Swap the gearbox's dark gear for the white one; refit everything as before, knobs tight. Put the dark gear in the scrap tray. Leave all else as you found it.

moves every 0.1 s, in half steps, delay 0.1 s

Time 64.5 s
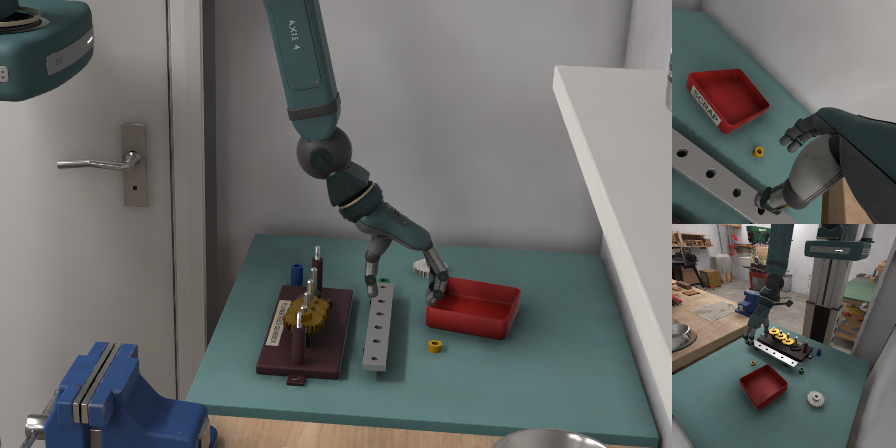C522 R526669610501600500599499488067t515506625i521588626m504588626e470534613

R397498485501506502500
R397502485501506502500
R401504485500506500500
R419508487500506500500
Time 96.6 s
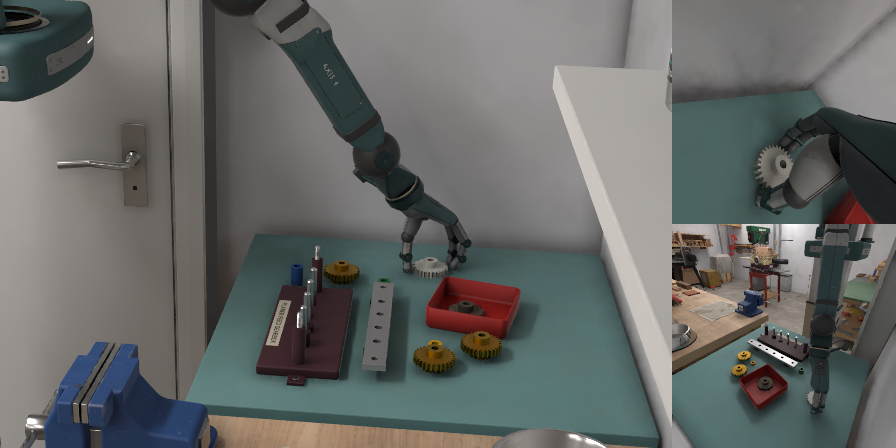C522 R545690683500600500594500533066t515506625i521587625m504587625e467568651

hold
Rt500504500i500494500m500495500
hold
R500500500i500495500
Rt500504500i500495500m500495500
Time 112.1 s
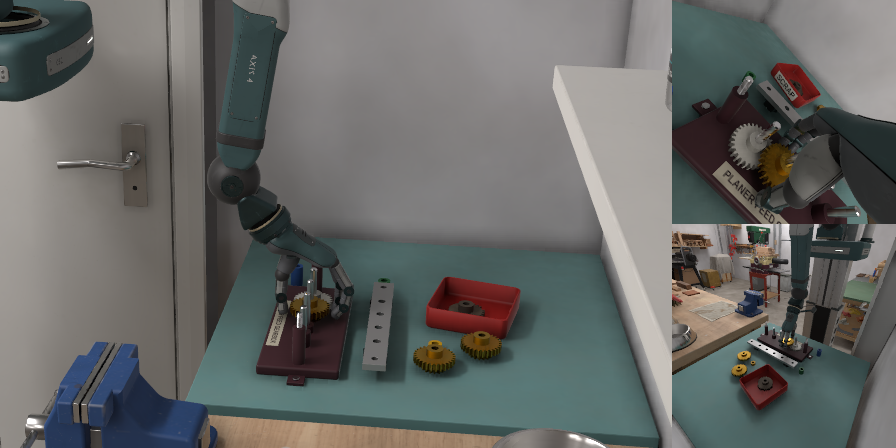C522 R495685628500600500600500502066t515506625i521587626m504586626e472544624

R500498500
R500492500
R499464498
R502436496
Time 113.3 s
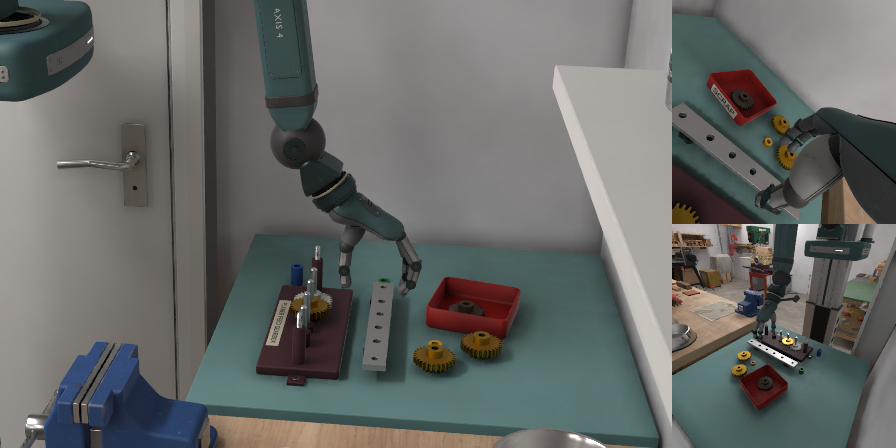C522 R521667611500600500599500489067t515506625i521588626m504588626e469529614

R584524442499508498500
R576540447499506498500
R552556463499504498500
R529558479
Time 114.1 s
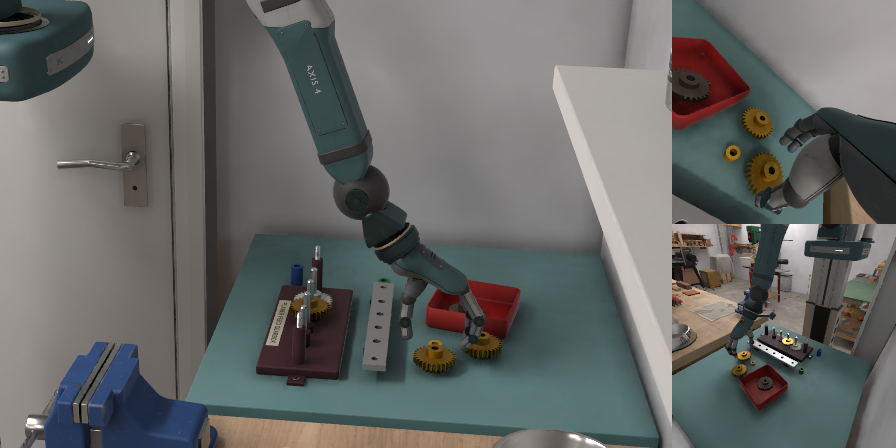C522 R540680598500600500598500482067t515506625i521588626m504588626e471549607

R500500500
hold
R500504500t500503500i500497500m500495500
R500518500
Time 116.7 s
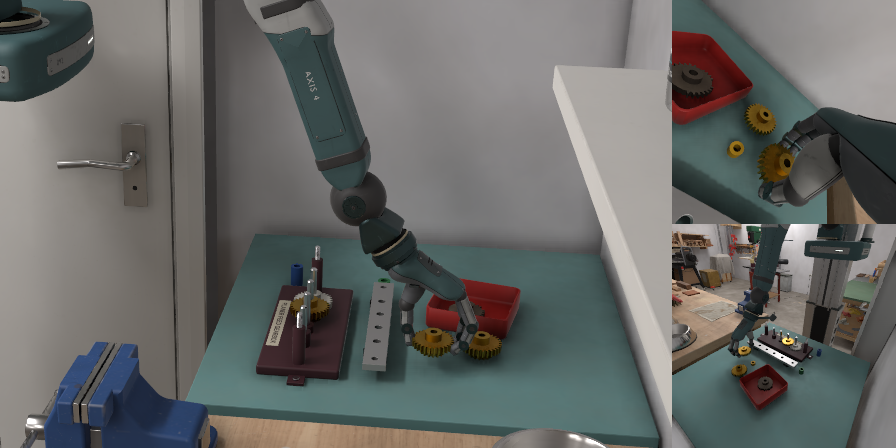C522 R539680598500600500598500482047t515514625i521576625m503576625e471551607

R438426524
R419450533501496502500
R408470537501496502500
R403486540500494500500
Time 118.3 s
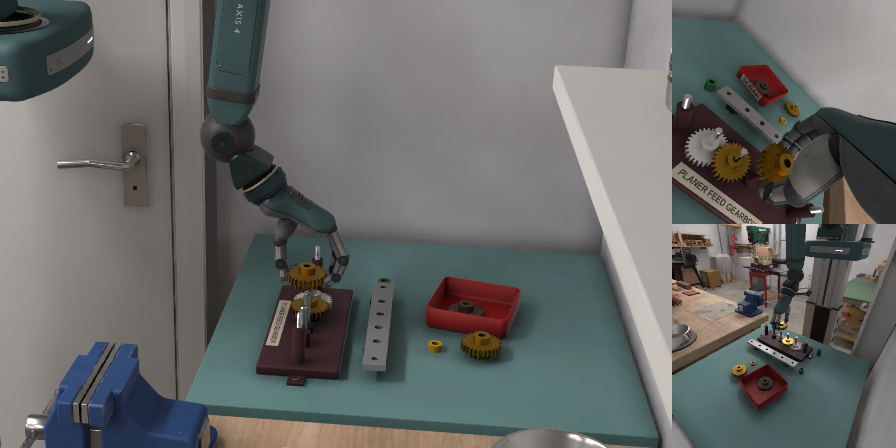C522 R494667617500600500600500491047t515514624i521576625m503577625e468526615

R502514499
R500512500
R500508500
R500504500
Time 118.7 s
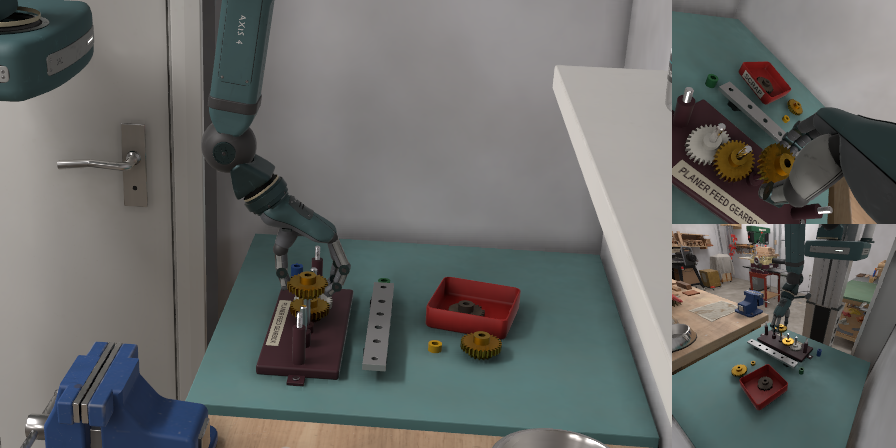C522 R495670617500600500600500491047t515514624i521576625m503577625e469529615

hold
hold
hold
R498514501
R498530501
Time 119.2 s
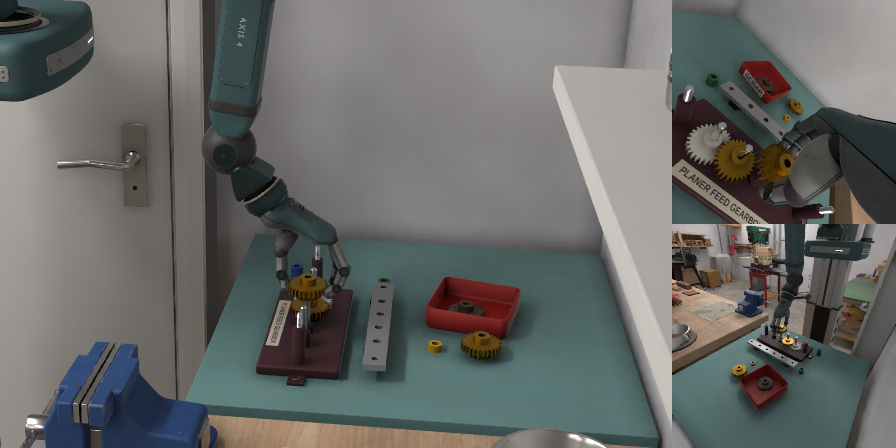C522 R495671617500600500600500491047t515514624i521576625m503576625e469530615

R500540500
R500540500
R499534498
R500524500
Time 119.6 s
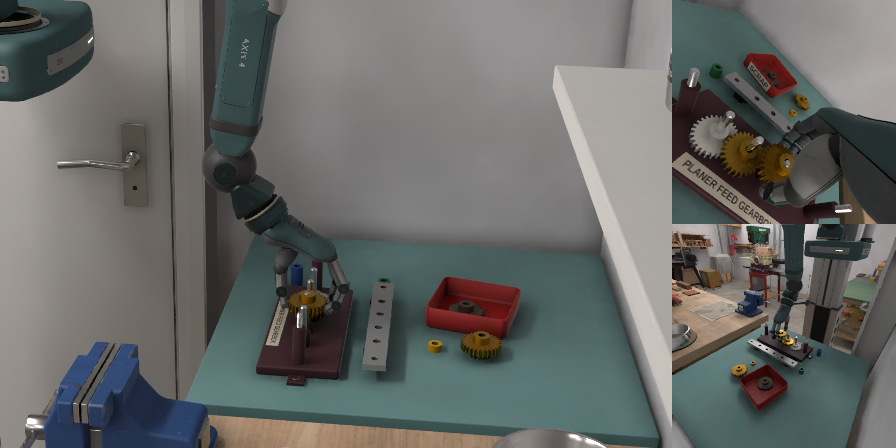C522 R495678617500600500600500491047t515514624i521576625m503577625e471538615

R500512500
R500504500
hold
hold
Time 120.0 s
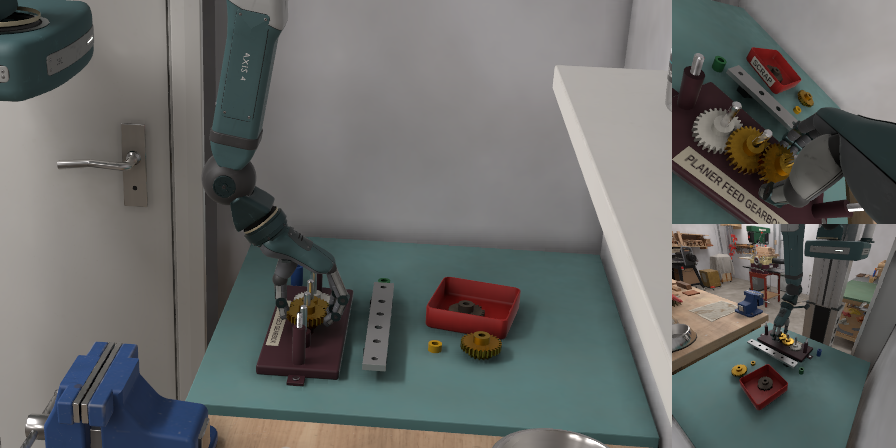C522 R495682617500600500600500491047t515514624i521576625m503576625e472541615

Rt500508499i500495499m501497499
Rt500501500i500500501m500500501
Rt500498500i500502500m500502500
Rt500496500i500504500m500504500
Rt500491499i500511499m500511499
Rt500492500m500509500
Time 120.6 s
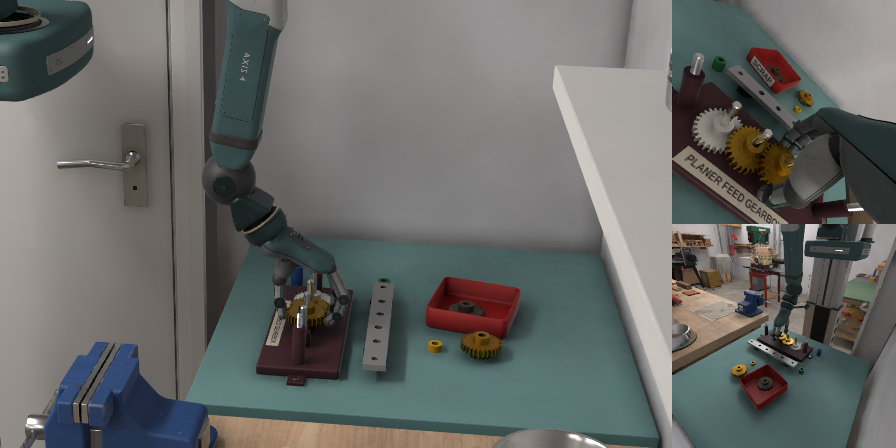C522 R495682617500600500600500491054t515510624i521580626m504580626e472541615

Rt500497500i500506500
Ri500501500
hold
R500498500t501501500
R500480500
R500448500
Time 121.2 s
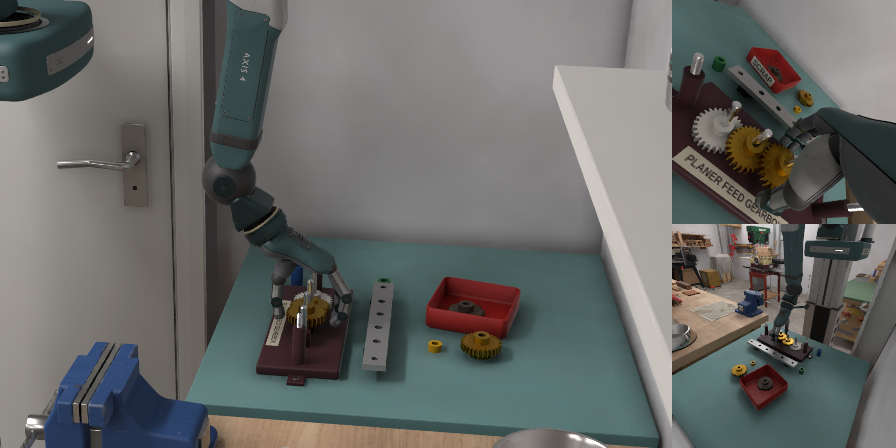C522 R495682617500600500600500491067t515506624i521587625m504587626e472541615

R512426497
R538420494
R568434491
R593458490
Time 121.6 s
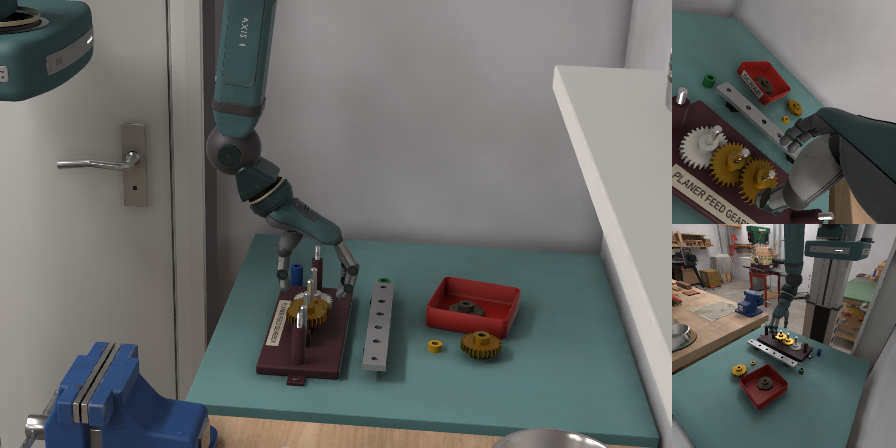C522 R498669616500600500600500491067t515506624i521587625m504587626e468528615

R606478488
R612490486
R612496486
R609500486
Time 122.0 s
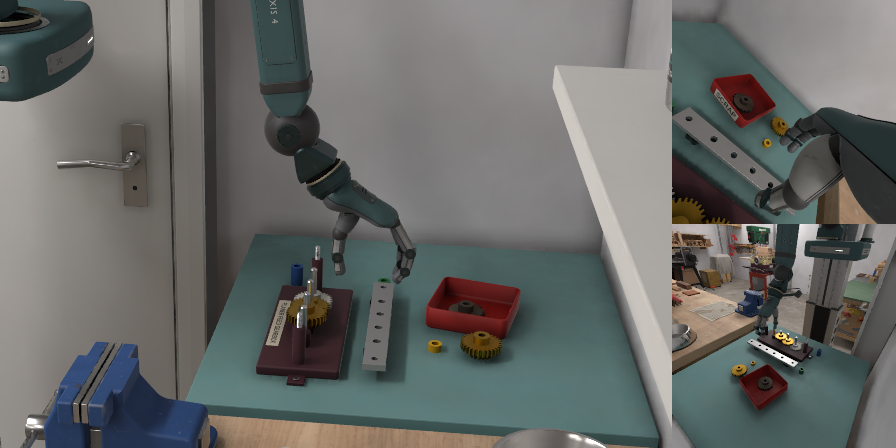C522 R519663614500600500600500491067t515506624i521587625m504587626e467525615

R609504486
R609512486
R603528487
R591550489
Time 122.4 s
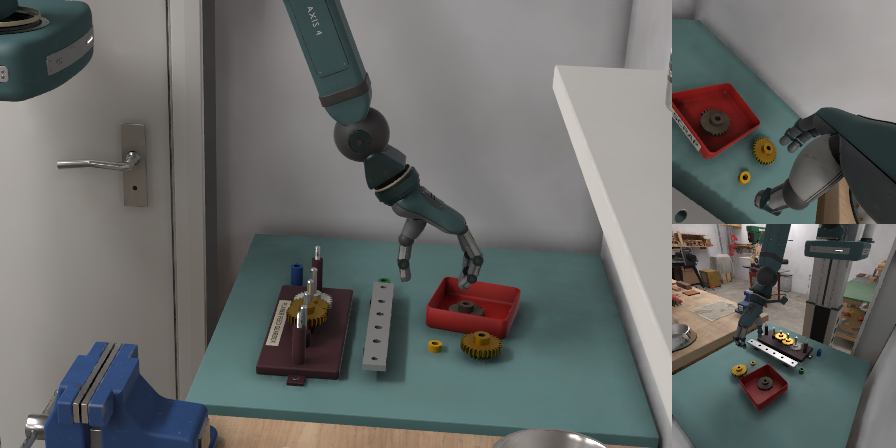C522 R543664611499600500600501491067t515506624i521587625m504587626e470535614

R568568491501502497500
R538574494
R514560496
R503532498
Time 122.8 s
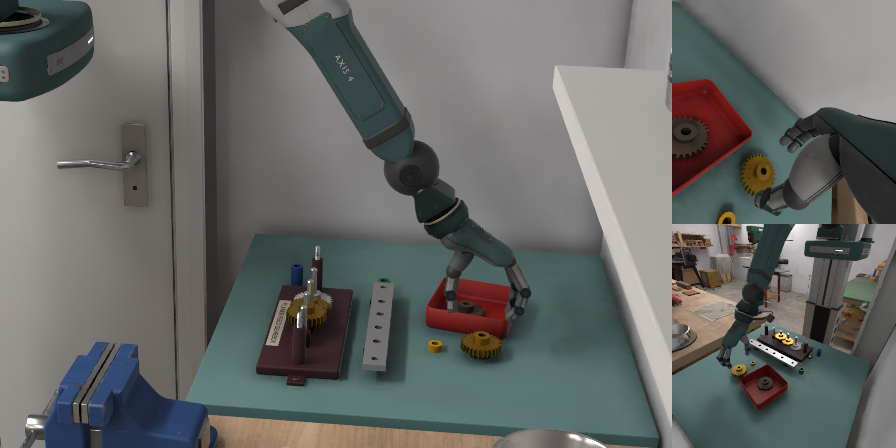C522 R558676609499600500599501490067t515506624i521587625m504588626e472556614

hold
hold
hold
R498518501t500506500i500494500m501495500
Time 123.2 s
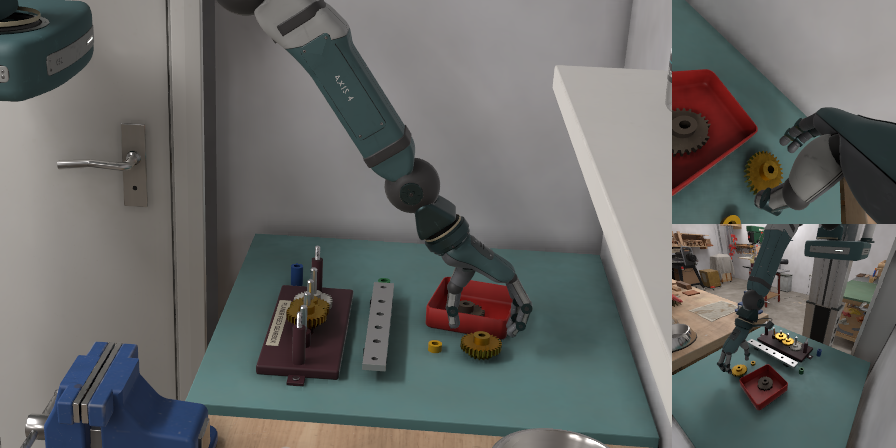C522 R558680609500600500599500490067t515506624i521587625m504588626e472560614

R498536501
R498542501t500505500i500495500m500495499
R500536500t500505500i500495500m500495499
R498522501t500504500i500495500m500495500
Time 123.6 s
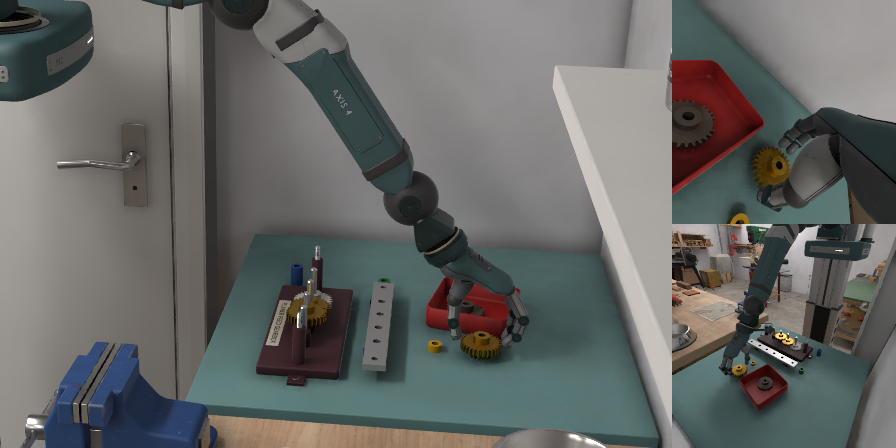C522 R558686609500600500599500490056t515511624i521582625m504583625e471566614

R498508501t500504500i500495500m500496500
Rt500499500i500501500m500496500
Rt500503500i500498500m500499500
Rt500510499i500494499m500499499
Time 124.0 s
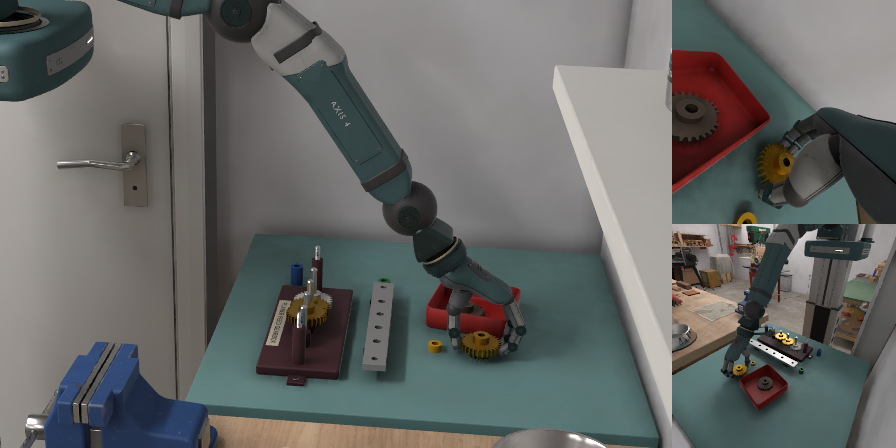C522 R558689609500600500599500490051t515513624i521579625m504578625e471570614

Rt501516498i500490499m500497499
Rt501516498m500496499
Rt501516498i499489499m500494500
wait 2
Rt502517498m500495499
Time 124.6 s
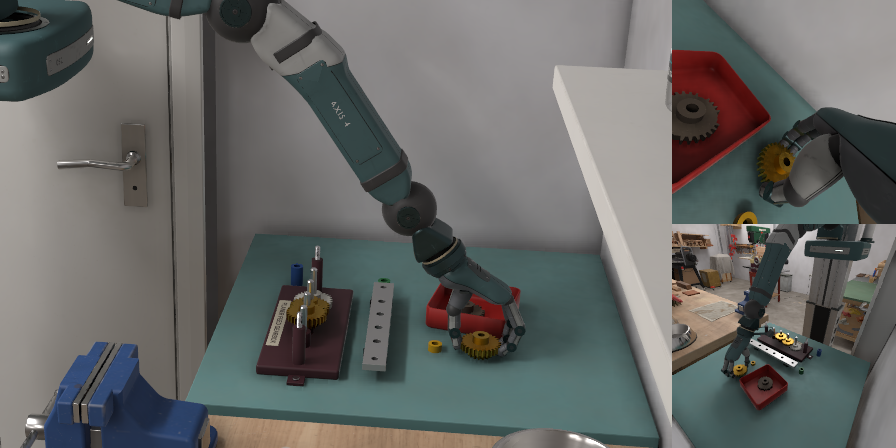C522 R558689609500600500599500490047t515515624i521577626m504577625e471570614

R500498500
R500486500
R500466500
R495436499
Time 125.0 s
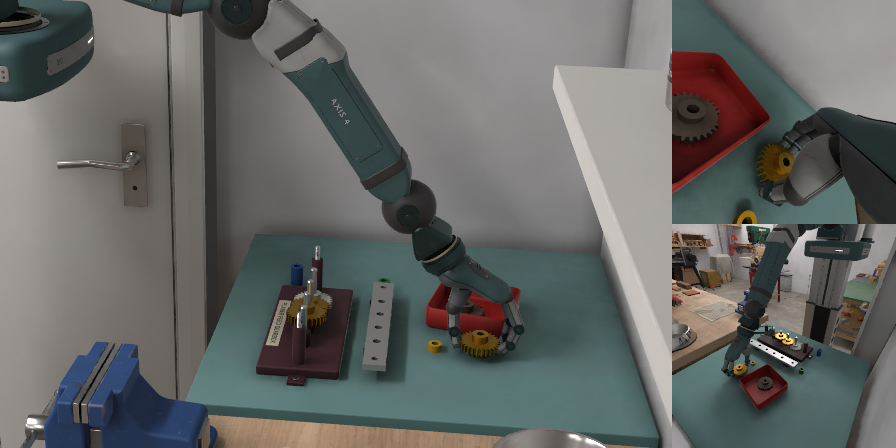C522 R558687609500600500599500490047t516515625i521578626m504577625e471568614

R480414498
R454412496
R426426496
R405450495501502502500
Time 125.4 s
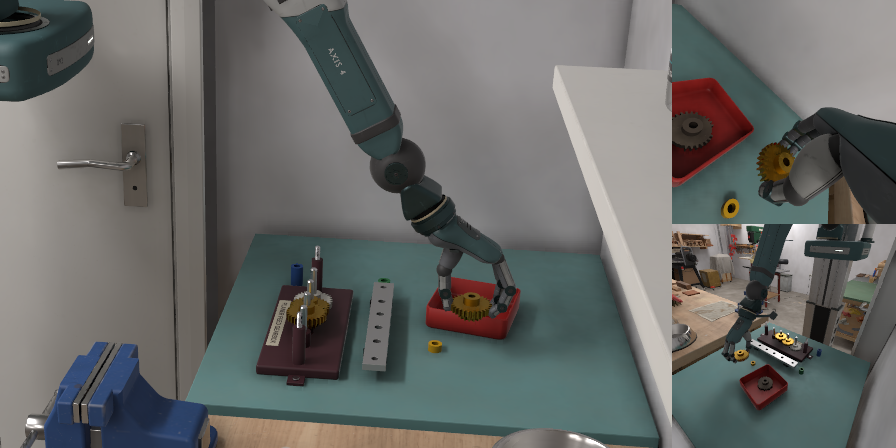C522 R551671609501600500599499490047t516515625i521578626m504577625e472549613

R395472494501504502500t500516497
R390488494501504502500
R388496493501504502500
R388500493499504503500
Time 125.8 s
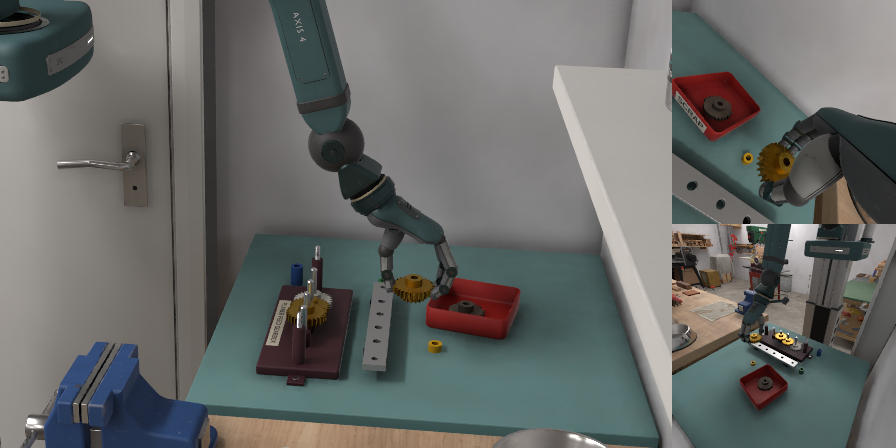C522 R529666608501600500599499487047t515515624i521578626m504577625e469532612

R388500493499504503500
R389500492500506500500
R392500493500506500500
R409498495501504502500
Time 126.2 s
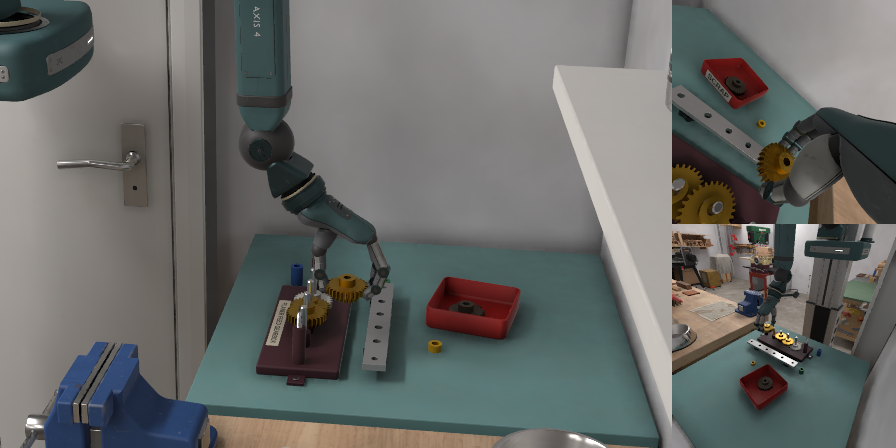C522 R506666606501600500599499483047t515515624i521578626m504577625e467526609

R430498494499504503500
R461500497
R486500499
hold
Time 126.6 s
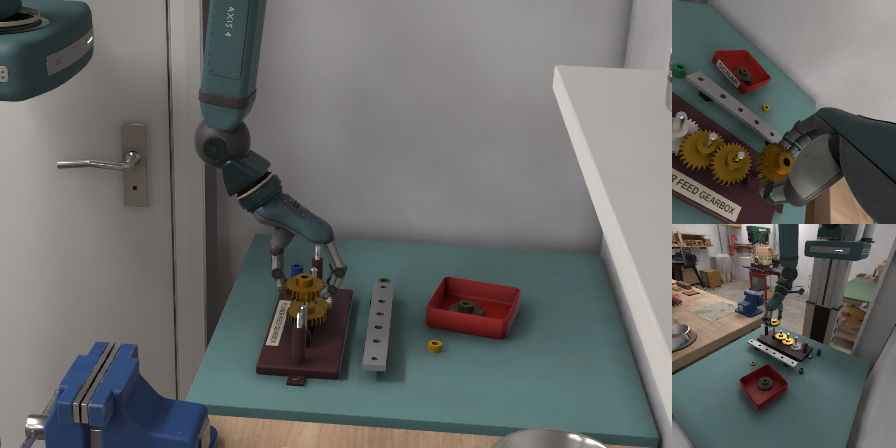C522 R493666606500600500598500481047t515515624i521578626m504577625e466525607

hold
R502510499
R502520499
R502522499
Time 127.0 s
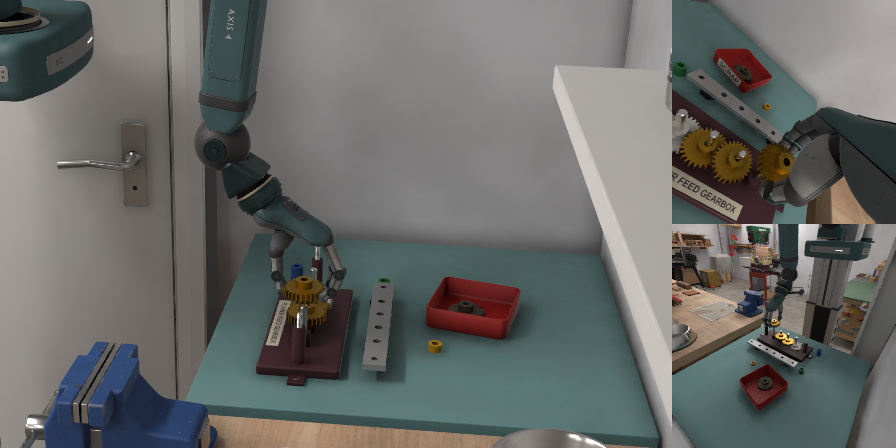C522 R493667606500600500598500481047t515515624i521578626m504577625e467526607

R502516499
R499510498
hold
hold
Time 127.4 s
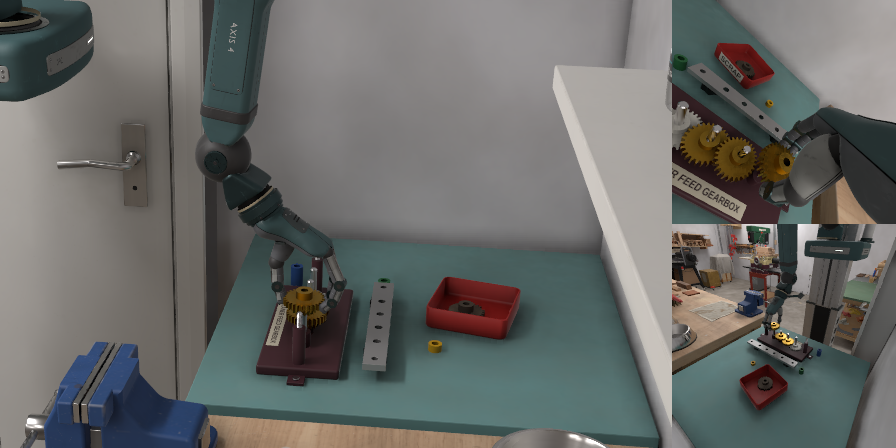C522 R493671605500600500598500481047t515515624i521578626m504577625e468530607

hold
R500516500
R500534500
R500540500
R500534500
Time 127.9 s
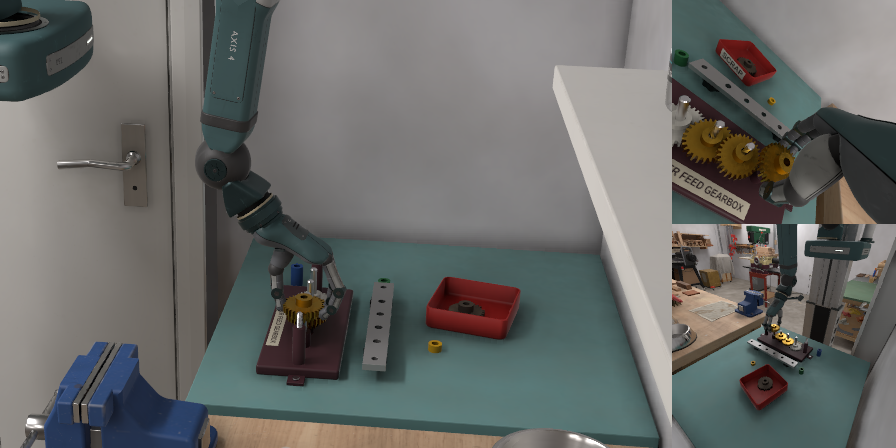C522 R494674605500600500598500481047t515515624i521578626m504577625e469534606

R500520500
hold
hold
hold
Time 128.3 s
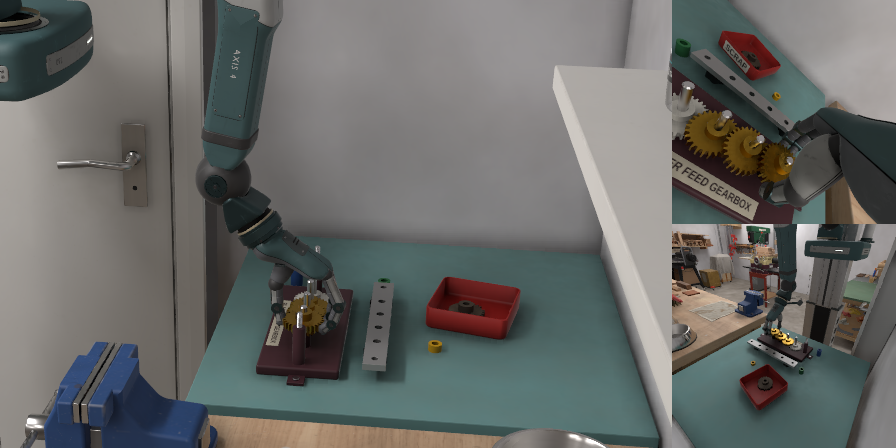C522 R494679605500600500598500481047t515515624i521577626m504577625e470538606

Rt501513499i500492499m501496499
R500500500t500504500i500497500m500499500
Rt500499500i500501500m500501500
R500494500t500497500i500503500m500503500
R500466500t500496500i500505500m500505500
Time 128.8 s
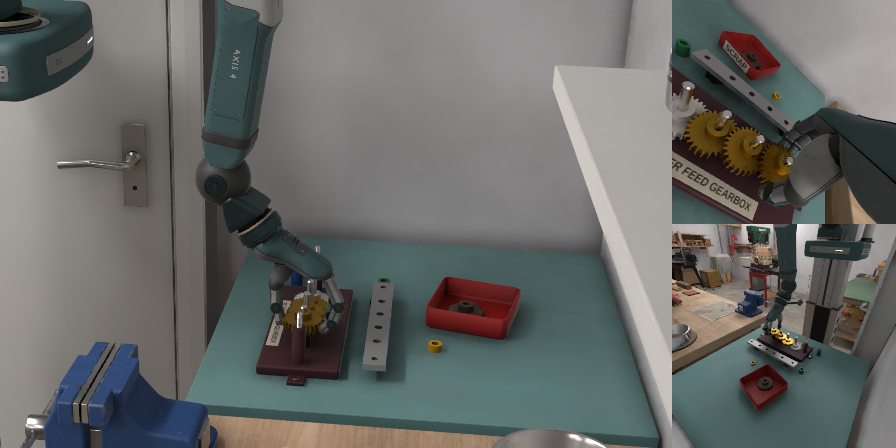C522 R494679605500600500598500481050t515513625i521579626m504578625e470538606

R504436500t500492500i500508500m500509500
R528424505500498500500t500495500m500507500
R558430508500496500500i500503500
R588452512500494500500m500501500
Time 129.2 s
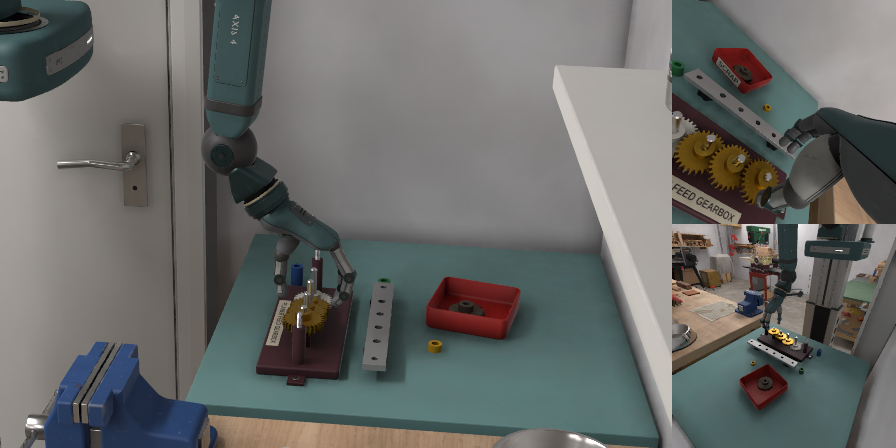C522 R497666606500600500598500482065t515507625i521586626m504586625e467527607

R603476515500494500500t500501500
R608492516500494500500
R609502518500494500500
R608516516500494500500
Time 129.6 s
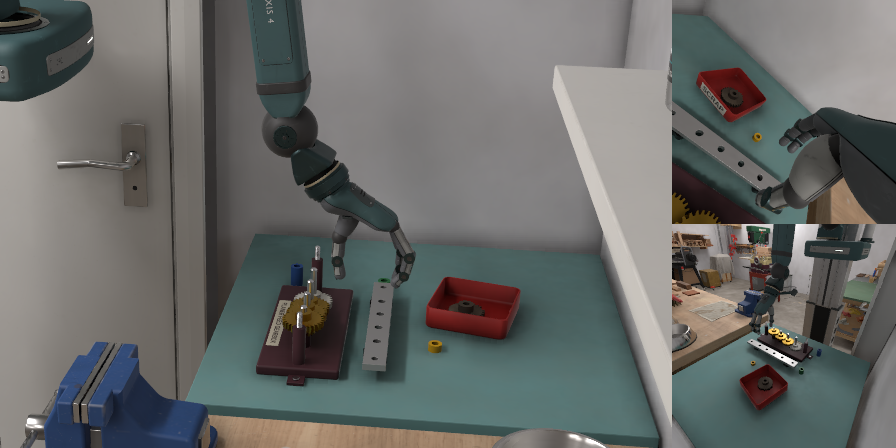C522 R519662609500600500599500487064t515507625i521586626m504587625e466523611

R601534516499494498500
R583560512499496498500
R561582509
R534582503499498498500
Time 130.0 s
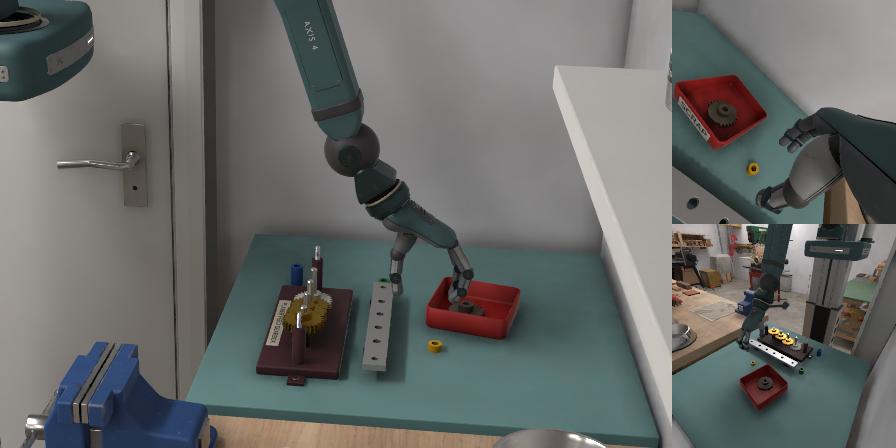C522 R538671612499600500600501490064t515507625i521586626m504587625e471536614

R513568502
R503540501
hold
R500502500
